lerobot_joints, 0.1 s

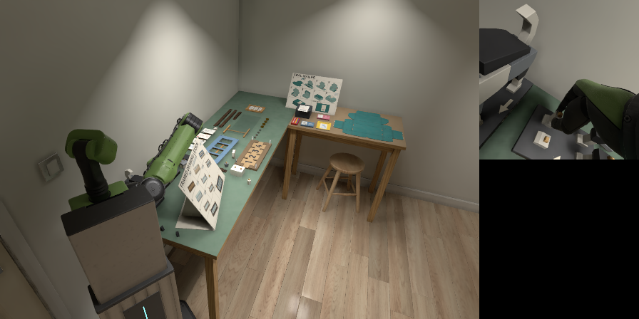R joints -42 127 106 7 104, 503 -336 65, 1 1 -100, 86 51 1, 3, tips 16 35 124, 16 61 125, 7 45 63, -11 44 55. Torso joints 594. Base. Camera -803 70 1072, 65 -50 -57, -60 -80 2
{"j1.pos": -42.0, "j2.pos": 126.9, "j3.pos": 105.5, "j4.pos": 7.4, "j5.pos": 104.0, "grip.pos": 3, "thumb_x.pos": 15.9, "thumb_y.pos": 34.7, "thumb_z.pos": 124.4, "index_x.pos": 16.0, "index_y.pos": 60.7, "index_z.pos": 125.1, "middle_x.pos": 6.7, "middle_y.pos": 45.2, "middle_z.pos": 62.9, "ring_x.pos": -10.7, "ring_y.pos": 43.5, "ring_z.pos": 55.3, "t1.pos": 593.9, "forward.pos": 0.0, "left.pos": 0.0, "turn_left.pos": 0.0}

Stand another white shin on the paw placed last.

{"j1.pos": -42.8, "j2.pos": 127.3, "j3.pos": 106.1, "j4.pos": 5.5, "j5.pos": 104.6, "grip.pos": 0, "thumb_x.pos": 17.1, "thumb_y.pos": 45.5, "thumb_z.pos": 121.3, "index_x.pos": 16.9, "index_y.pos": 51.4, "index_z.pos": 122.3, "middle_x.pos": 6.7, "middle_y.pos": 45.3, "middle_z.pos": 63.0, "ring_x.pos": -10.8, "ring_y.pos": 43.6, "ring_z.pos": 55.3, "t1.pos": 596.1, "forward.pos": -0.1, "left.pos": 0.0, "turn_left.pos": 0.0}
